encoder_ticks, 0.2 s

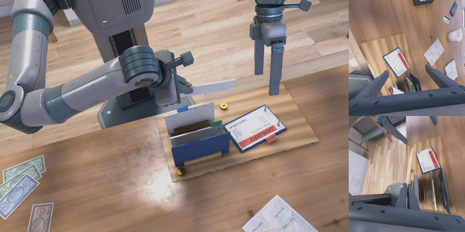R joints 83 20 -67 94 108 -87 9, 549 55 215, -27 49 -83, 85 -29 -45, 4. L joints 82 52 -63 114 -100 92 129, 632 260 217, 37 -16 -91, 86 -30 40, 128. Torso joints 588. Base. Camera 1074 -148 868, -57 16 -81, 41 90 -11
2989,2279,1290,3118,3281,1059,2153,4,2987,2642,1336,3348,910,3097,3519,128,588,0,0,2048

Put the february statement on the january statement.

2978,2240,1317,2988,3354,1046,2147,0,3003,2665,1383,3388,925,3053,3447,128,588,0,0,2048
